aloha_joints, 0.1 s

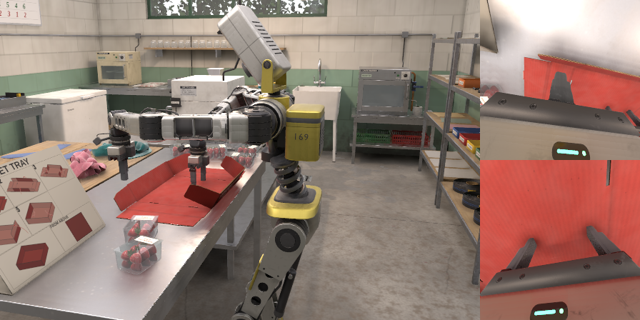R joints 92 48 -117 111 82 -65 66, 391 -200 15, 0 0 -100, -1 -100 0, 99. L joints 90 17 -94 60 -87 87 -137, 557 106 116, -3 0 -100, 0 -100 0, 0. Torso joints 441. Base. Camera -241 1460 586, 25 -93 -26, -96 -26 0
[1.564, 0.289, -1.642, 1.042, -1.517, 1.525, -2.394, 0.00, 1.612, 0.829, -2.050, 1.943, 1.424, -1.142, 1.154, 0.90, 0.441, 0.000, 0.000, 0.000]

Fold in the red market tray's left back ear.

[1.521, 0.185, -1.649, 0.772, -1.540, 1.479, -2.557, 0.00, 1.587, 0.825, -2.060, 1.924, 1.412, -1.114, 1.145, 0.90, 0.440, 0.000, 0.000, 0.000]
